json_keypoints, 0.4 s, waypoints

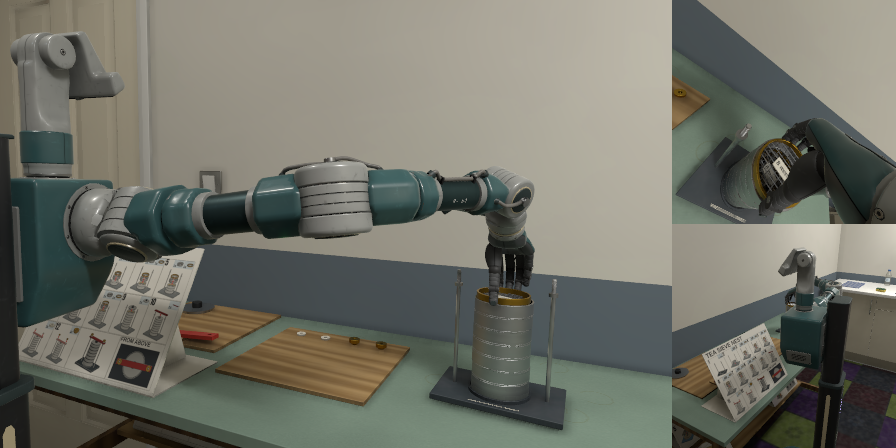R 344 -742 209, 3 -1 -100, 97 -23 3, 90, tips 16 -11 124, 21 93 126, 4 96 125, -13 92 122, -28 91 108. Base. Camera -577 -657 416, 96 25 -10, 25 -97 2
{"arm": {"points": [340.7, -740.9, 328.7, 290.5, -728.9, 207.3, 397.5, -754.3, 210.3], "thumb": [15.7, -10.6, 123.6], "index": [20.8, 93.2, 125.9], "middle": [3.8, 95.8, 125.2], "ring": [-13.1, 92.5, 121.8], "little": [-27.9, 91.5, 108.0]}, "base": [0.0, 0.0, 0.000]}

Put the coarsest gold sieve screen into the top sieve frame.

{"arm": {"points": [341.5, -741.2, 327.0, 289.2, -728.7, 205.8, 398.9, -754.7, 208.2], "thumb": [16.4, -12.1, 123.0], "index": [20.9, 95.3, 125.9], "middle": [3.9, 97.7, 125.2], "ring": [-13.0, 94.5, 121.7], "little": [-27.9, 92.6, 108.2]}, "base": [-0.1, 0.0, 0.000]}
